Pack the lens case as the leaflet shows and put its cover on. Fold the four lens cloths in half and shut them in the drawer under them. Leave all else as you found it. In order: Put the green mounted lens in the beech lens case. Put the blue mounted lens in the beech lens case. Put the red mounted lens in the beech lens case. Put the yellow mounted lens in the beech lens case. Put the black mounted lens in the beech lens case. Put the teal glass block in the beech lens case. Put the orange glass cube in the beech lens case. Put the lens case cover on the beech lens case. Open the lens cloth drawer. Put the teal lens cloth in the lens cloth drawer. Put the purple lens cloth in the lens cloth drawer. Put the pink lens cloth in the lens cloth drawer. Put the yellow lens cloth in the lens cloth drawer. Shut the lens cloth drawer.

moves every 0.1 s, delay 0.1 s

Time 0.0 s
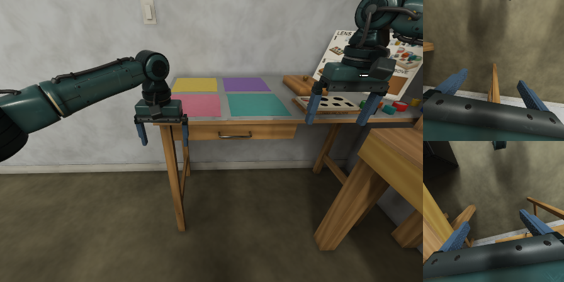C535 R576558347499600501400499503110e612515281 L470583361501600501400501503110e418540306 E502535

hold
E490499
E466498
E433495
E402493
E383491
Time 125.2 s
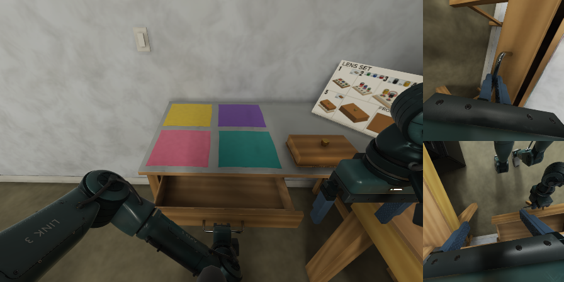C538 R566585296500600500400500500110e632529260 L511656326501564577500423564010e451579302 E500538

hold
L500500487
L500500482
L500500479e504502498
L500499479e504502498
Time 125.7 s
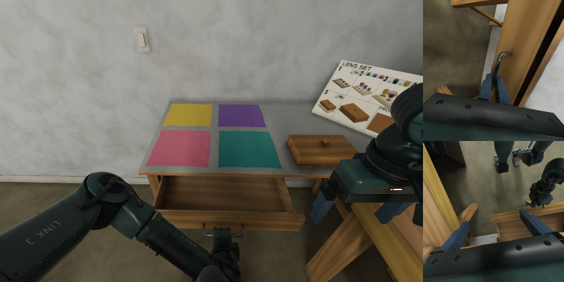C538 R566585296500600500400500500110e632529259 L511656323501564577500423564010e451580301 E500538

L500499479e503504498
L500499480e503504498
L500499484
hold
hold
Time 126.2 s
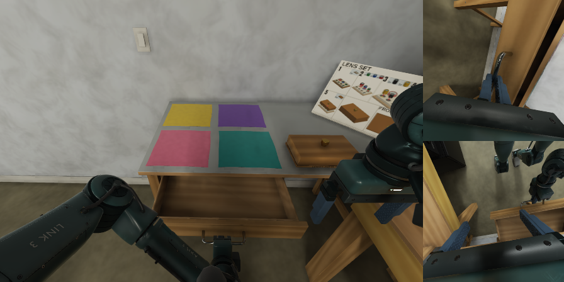C538 R566585296500600500400500500110e632529260 L511656317501564577501423564010e452582301 E500538

hold
L500499487
L500499482
L500499480
L500499480
L500499480
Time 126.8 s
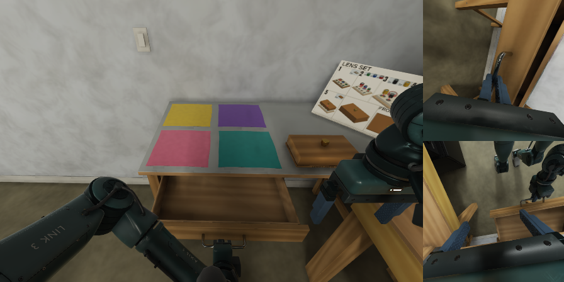C538 R566585296500600500400500500110e632529260 L511656314501564577501423564010e452583300 E500538

L500499481
L500499485
hold
hold
hold
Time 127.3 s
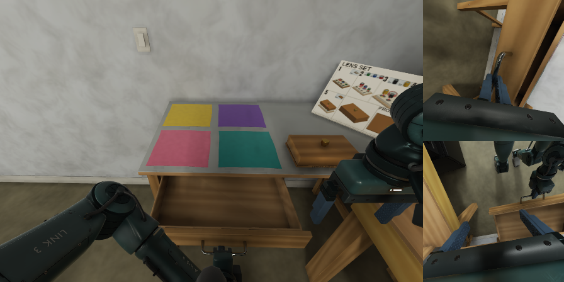C538 R566585296500600500400500500110e632529259 L511656310501564577501423564010e453584299 E500538

L500500496
L500500499
L500500500
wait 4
L501500500
hold
hold
L501500500500500500527
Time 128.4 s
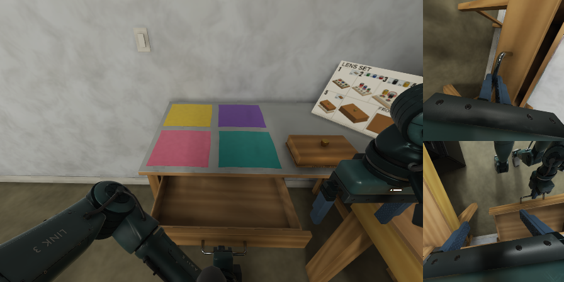C538 R566585296500600500400500500110e633529260 L511656310501564577501423564010e453584300 E500538

hold
hold
hold
hold
hold
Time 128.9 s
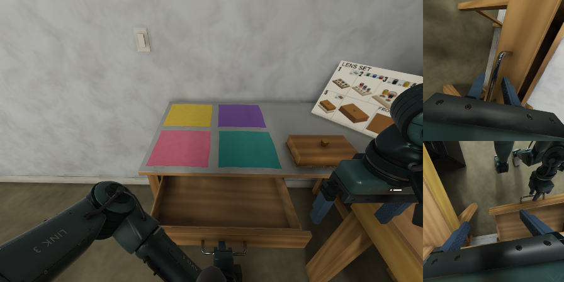C538 R566585296500600500400500500110e633529260 L512656310501564577501423564037e453584299 E500538

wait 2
R497500504500505500495 L500495495498500500500
R495500507500510500489 L500490489496500500500e499494503
R494500508500512500500 L499489487495500500500e499493504
R494500509500513500493 L498488487495500500500
R494500513500514500500 L493485493493500501500
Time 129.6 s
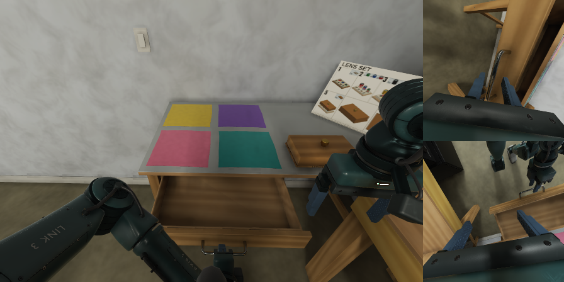C538 R564585299500600500401500515095e631527263 L511652305501569573501427569037e453583301 E500538

R494501517500515500494 L487481499490500501500
R495502519500515500500 L484479502488500500500
R496503519500515500493 L484479502488500500500
R496503519501515500500 L484479502489500500500
R496502519501515500494e491493511 L485479501489500501503
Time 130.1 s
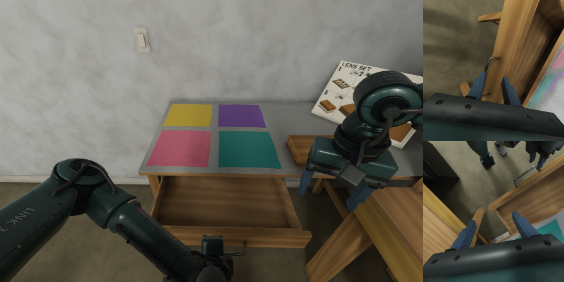C538 R561586308500600499409500542079e627525270 L504641305501582557501443582037e441574305 E500538

R495502519500516500500 L485478501488500501500
R495502519500515500493 L484478502488500500500
R496502519500515500500 L484479502488500500500e475477499
R495502519501515500497 L485479503489500501500
R490505522501515500500 L487480516491499501500
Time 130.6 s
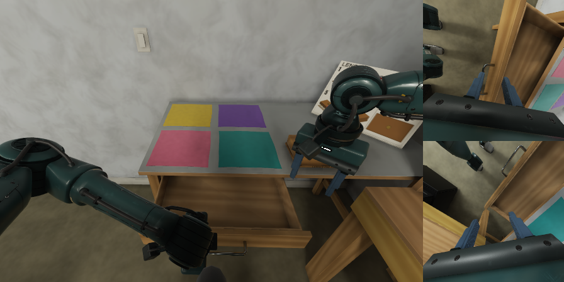C538 R559587319500600500426501567063e621522277 L495629305501593538502462593040e426562305 E500538

R484506525500515500497 L488482530493499500500
R481507526500514500500 L489483536493500500500
R481507527501514500497 L489483536493500500503
R483507526501514500500 L489483536494499500500
R483507526500514500497e476499519 L489483536494499500500
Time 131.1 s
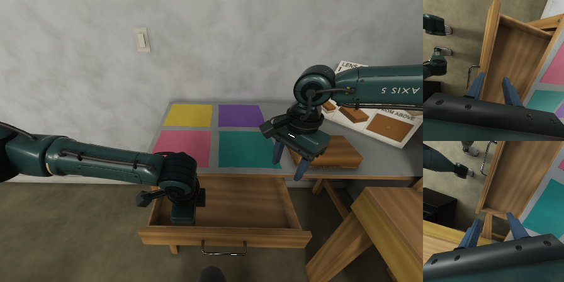C538 R550591333500600500448500585057e611521288 L489619322501597524501476597043e415552303 E500538

R482507526500514500500e475500518 L489482536494500500500
R482507526501514500497e476503517 L489482536494500500500
R481507526501514500500e474504517 L489482536494499501500
R482507526500514500497 L490483536494499501500
R482508526500514500500 L490482536494500500500
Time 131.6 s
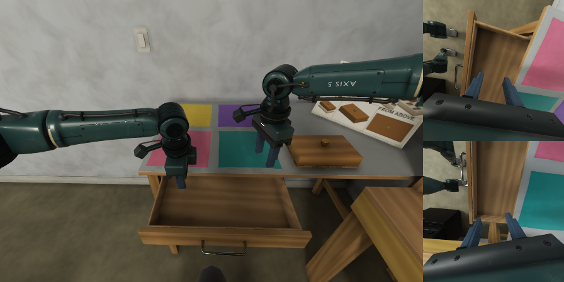C538 R540595348501600500473501596048e596522299 L482608342500599512499488599043e414547303 E500538

R482507527501514500496 L489482536494500500500
R482507527501514500500 L489482536494500500500
R483507524501513500500 L490483533495500500500
R490504514501508500500 L494490520497499500500
R497501504 L498497507
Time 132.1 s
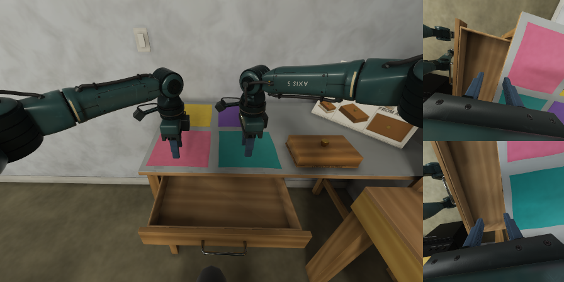C538 R530599361500600500498500600044e580528306 L477599361501600500499500600043e423544306 E500538

hold
R500500500500500500500
hold
hold
hold
R501504500e500503500 L500504499e501500500
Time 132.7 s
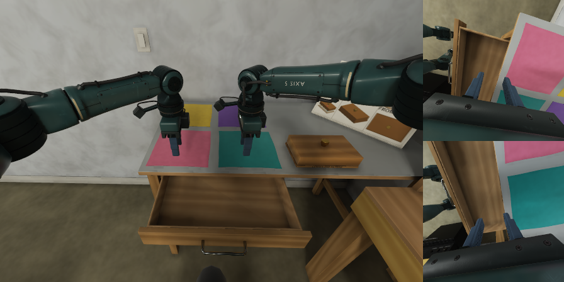C538 R530598362500600500499500600044e579528307 L477599361501600500499500600043e424544307 E500538

R501512500e500510500 L500512500e501508500
R500520500e500518500 L500520500e501518500
R499525500e500522500 L500525500e500523500
R499523500e500522500 L500524500e500522500
R500520500e501521500 L500521500e501521500
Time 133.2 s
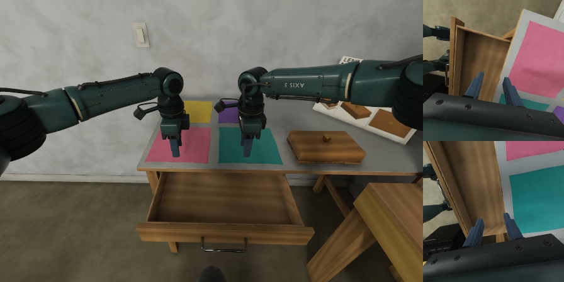C538 R530600362500600500499500600044e579528307 L477600361501600500499500600043e424543307 E500538

R500520500e501520500 L500519500e501520500
R500518500e500517500 L500517500e501517500
R500517500e500517500 L500517500e501517500
R500516500e500517500 L500517500e501517500
R500513500e500515499 L500513500e501516500
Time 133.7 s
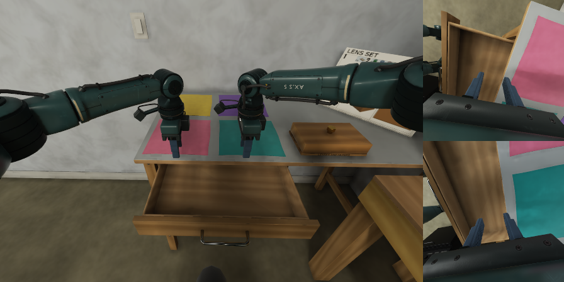C538 R530601362500600500499500600044e579529307 L477601361501600500499500600043e424544307 E500538

R500506500e500509499 L500506500e501509500
hold
hold
hold
L500501500
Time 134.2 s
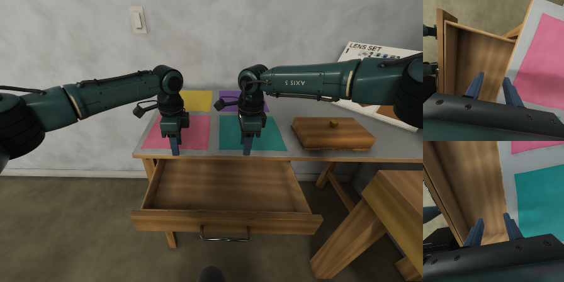C538 R530598362500600500499500600044e579528307 L477598361501600500499500600043e424542307 E500538

B501499500
B505496500
B511491499
B519484498
B527478498
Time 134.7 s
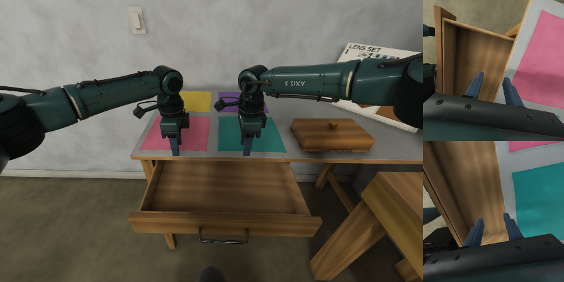C538 R530598362501600500499500600044e579528307 L477598361501600500499500600043e425542307 E500538

R501501501 B534473498
B537469498
B540467498
B541467498
B540467497
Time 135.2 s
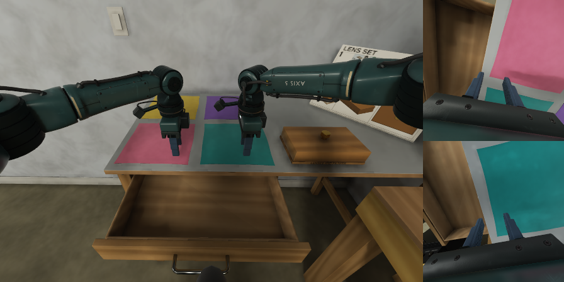C538 R530598362500600500499500600044e579528307 L477598361501600500499500600043e424542307 E500538

B537469497
B532473498
B527478499
B521483499
B513490499
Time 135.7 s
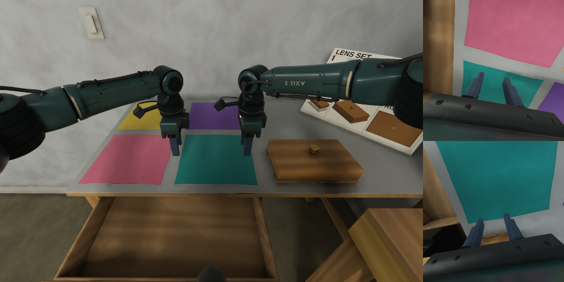C538 R530599362500600500499500600044e579528307 L477599361501600500499500600043e424542307 E500538

hold
hold
hold
hold
hold
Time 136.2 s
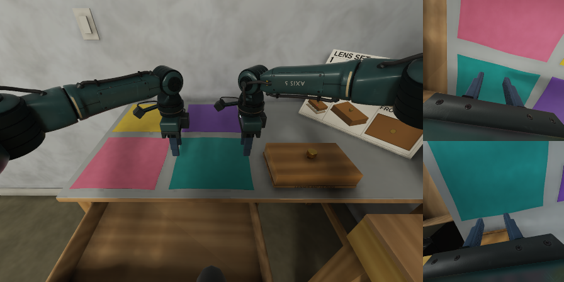C538 R530598362500600500499500600044e579528307 L477598361501600500499500600043e424542307 E500538

hold
hold
E500504
E500515
E500523
E500520
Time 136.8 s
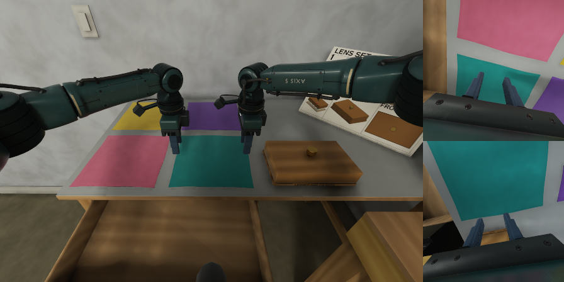C539 R530598362500600500499500600044e579527307 L477598361501600500499500600043e424542307 E500539

hold
hold
hold
hold
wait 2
R499510504500500500503 L502510505500500500504
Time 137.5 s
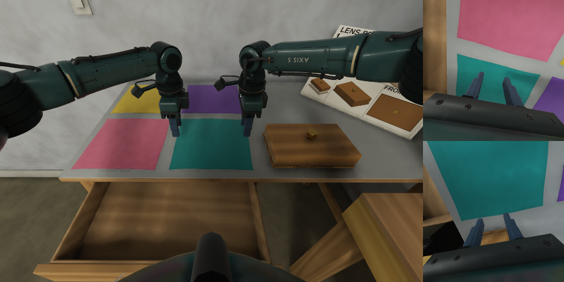C543 R530597362500600500499500600044e579526307 L477597362501600500499500600043e424540307 E500543

R498519509500500500506 L504519509500501500507
R497524511 L505523511
R498522510 L504521511500501501500
R499516505 L502516506
R500511502 L501511502
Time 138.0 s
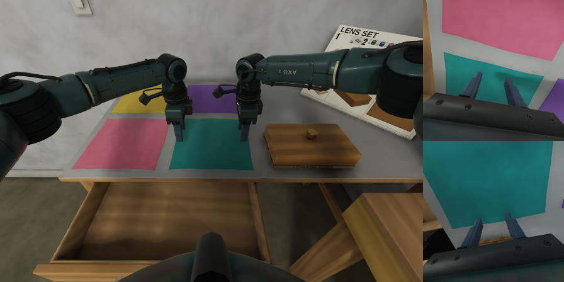C544 R529606366500600500499500600050e574532309 L478606366500600500500500600050e430545309 E500543

R500509500 L500509500
R500508500 L500508500
R500505500 L500505500
hold
L500500500
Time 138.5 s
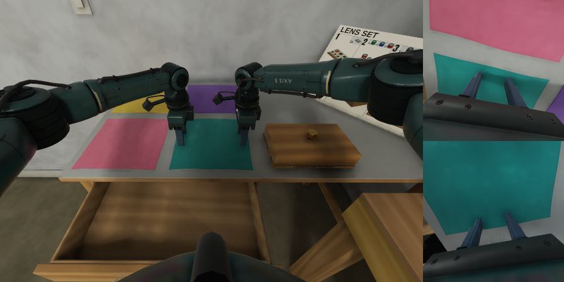C544 R529611367500600500499500600050e574535310 L479610367500600500500500600050e431548309 E500543

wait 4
L499500499
hold
hold
hold
R500501500 L500501500
R500502500500501501500 L500502501
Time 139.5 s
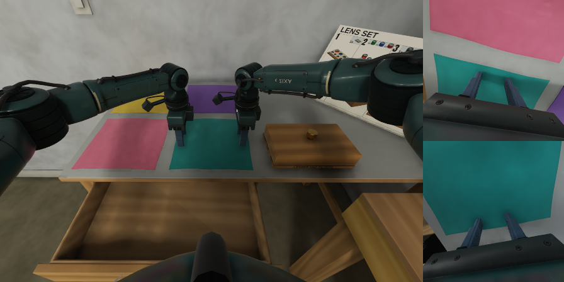C543 R529611367500600500499500600050e574535310 L478611366500600500500500600050e431548309 E500543

R500503500 L500503501
R500503500 L501502500
L500501500
hold
hold
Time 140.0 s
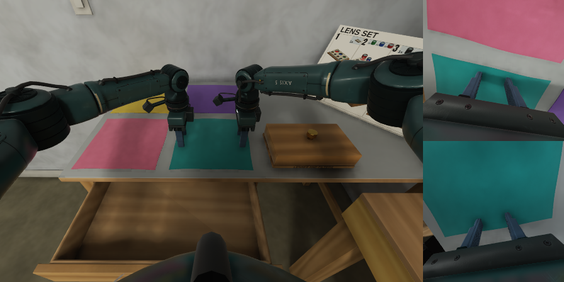C543 R529612367500600500500500600050e574536310 L478612367500600500500500600050e431549309 E500543

R500501500 L500501500
R500502500
L500501500
hold
hold
R500501500
R500502500 L500502500
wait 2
R500502500500500500493 L500502500500500500493
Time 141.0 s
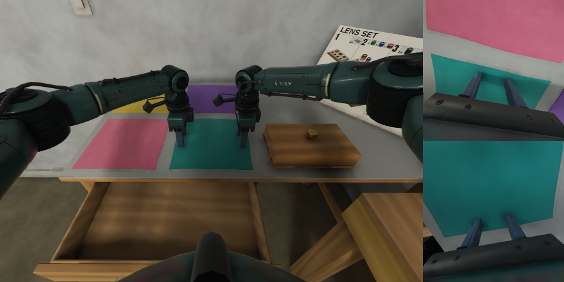C543 R529612367500600500500500600050e574536310 L478612367500600500500500600050e431549309 E500543

hold
hold
hold
R500502500499500500494 L500502500499500500494
hold
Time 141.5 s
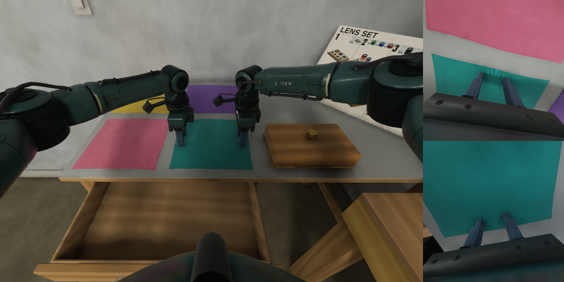C543 R529612367500600501500499600039e574536310 L478612367500600501500499600039e431549309 E500543

hold
hold
R500502500500500500493 L500502499500500500493
hold
hold
hold
